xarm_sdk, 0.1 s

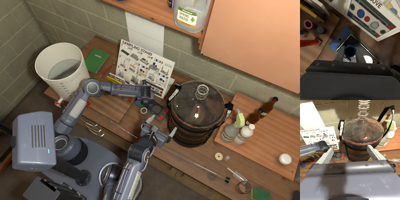R 365 -291 461, 88 -3 -47, -3 -100 0, 109. L 608 -33 69, 25 15 -96, 50 -86 0, 33. Base. Camera 8 -456 1448, 39 25 -89, 51 -86 -2
right.set_servo_cartesian([365.3, -290.9, 460.9, -179.8, -62.0, -1.9])
right.set_gripper_position(843)
left.set_servo_cartesian([607.8, -32.8, 69.2, -179.9, -17.1, 30.2])
left.set_gripper_position(255)
base.move(0.0, 0.0, 0.0)

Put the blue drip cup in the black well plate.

right.set_servo_cartesian([365.2, -290.9, 460.9, -179.8, -62.0, -1.9])
left.set_servo_cartesian([607.3, -31.8, 65.4, -179.9, -17.1, 30.2])
left.set_gripper_position(0)
